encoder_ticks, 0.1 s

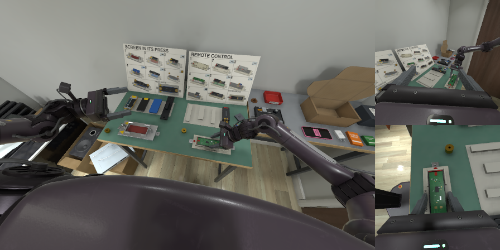R joints 40 45 -60 98 -61 -6 -146, 433 -66 39, 1 58 -81, 100 -1 0, 51. L joints 19 112 -67 117 45 50 -96, 408 305 313, 49 -87 -7, -87 -49 -3, 110. Torso joints 816. Base. Camera 123 14 663, 53 10 -84, 18 -98 0
2502,2563,1360,3166,1354,1981,390,51,2264,3319,1280,3377,2555,2616,951,110,816,0,0,2048

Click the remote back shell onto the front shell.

2507,2565,1363,3173,1347,1982,398,51,2263,3319,1280,3377,2555,2616,950,110,816,0,0,2048
